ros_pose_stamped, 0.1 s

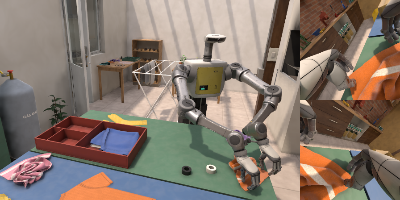R 838 -114 835, -2 -1 -100, 95 30 -2, 31, tips 15 27 134, 25 74 135, 6 74 135, -11 75 131. L 772 56 835, -2 -1 -100, -93 -38 2, 30, tips 15 -27 134, 25 -73 135, 6 -74 135, -11 -75 131. Base. Camera 1571 -818 1595, -91 22 -34, 23 97 2
right_pose: {position: {x: 0.8377, y: -0.1139, z: 0.8352}, orientation: {x: -0.590, y: -0.808, z: 0.009, w: 0.006}}
right_gripper: {position: 0.0308}
right_thumb: {thumb_x: 0.0146, thumb_y: 0.0269, thumb_z: 0.1345}
right_index: {index_x: 0.0247, index_y: 0.0741, index_z: 0.1352}
right_middle: {middle_x: 0.0065, middle_y: 0.0739, middle_z: 0.1351}
right_ring: {ring_x: -0.0113, ring_y: 0.0747, ring_z: 0.1312}
left_pose: {position: {x: 0.7717, y: 0.0558, z: 0.8348}, orientation: {x: 0.829, y: -0.558, z: -0.005, w: 0.008}}
left_gripper: {position: 0.0299}
left_thumb: {thumb_x: 0.0148, thumb_y: -0.0274, thumb_z: 0.1341}
left_index: {index_x: 0.0248, index_y: -0.0733, index_z: 0.1350}
left_middle: {middle_x: 0.0065, middle_y: -0.0737, middle_z: 0.1351}
left_ring: {ring_x: -0.0112, ring_y: -0.0748, ring_z: 0.1315}
base: {forward: 0.0000, left: 0.0000, turn_left: 0.000}

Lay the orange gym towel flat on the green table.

right_pose: {position: {x: 0.8388, y: -0.1134, z: 0.8283}, orientation: {x: -0.593, y: -0.805, z: 0.004, w: 0.003}}
right_gripper: {position: 0.0307}
right_thumb: {thumb_x: 0.0145, thumb_y: 0.0269, thumb_z: 0.1344}
right_index: {index_x: 0.0248, index_y: 0.0740, index_z: 0.1352}
right_middle: {middle_x: 0.0065, middle_y: 0.0743, middle_z: 0.1351}
right_ring: {ring_x: -0.0114, ring_y: 0.0746, ring_z: 0.1312}
left_pose: {position: {x: 0.7725, y: 0.0560, z: 0.8279}, orientation: {x: 0.832, y: -0.555, z: -0.005, w: 0.008}}
left_gripper: {position: 0.0294}
left_thumb: {thumb_x: 0.0144, thumb_y: -0.0271, thumb_z: 0.1336}
left_index: {index_x: 0.0248, index_y: -0.0732, index_z: 0.1350}
left_middle: {middle_x: 0.0065, middle_y: -0.0736, middle_z: 0.1352}
base: {forward: 0.0000, left: 0.0001, turn_left: 0.001}
